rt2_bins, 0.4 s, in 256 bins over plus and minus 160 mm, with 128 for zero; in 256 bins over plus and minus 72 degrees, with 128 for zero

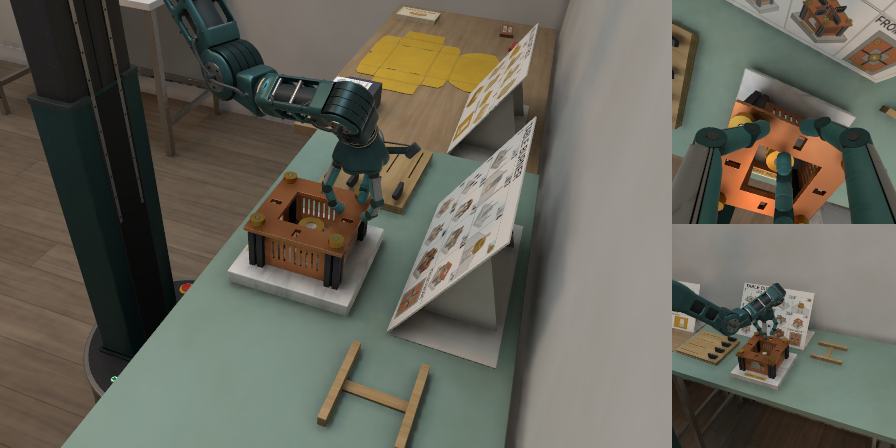R 547 -110 143, 0 0 -100, -11 -99 0, 40, tips 0 -27 152, 25 15 152, -25 15 153. Base. Camera 759 -936 768, -23 75 -62, 94 33 5

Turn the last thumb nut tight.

0 110 152 128 128 128 128 182 128 126 129 128 128 128 128 128 128 128 128 128
